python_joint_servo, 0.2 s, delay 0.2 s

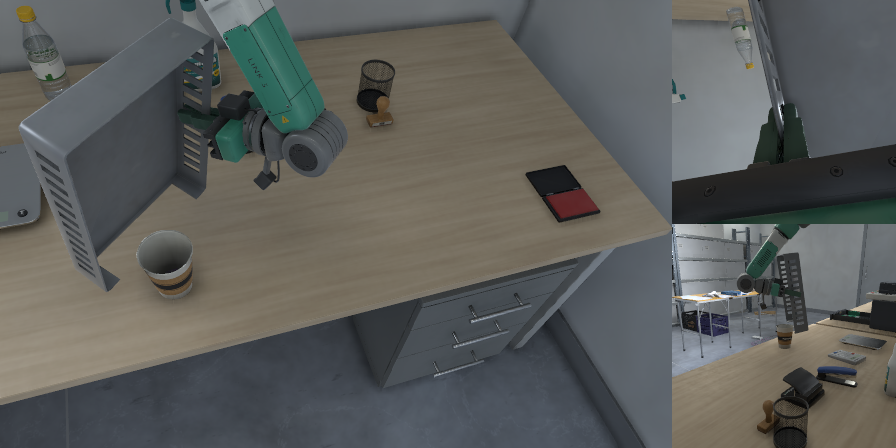R joints 20 75 -142 60 97 -115 -5, 364 -140 289, -67 -71 -21, 73 -68 0, 3. Torso joints 403. Camera 1006 -157 849, -55 25 -80, 30 95 9
arm.servo_j([0.349, 1.304, -2.484, 1.043, 1.700, -2.009, -0.084])
arm.gripper.move(0.003)
torso.move(0.403)

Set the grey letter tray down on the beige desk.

arm.servo_j([0.426, 1.405, -2.391, 1.273, 1.719, -1.926, 0.067])
arm.gripper.move(0.000)
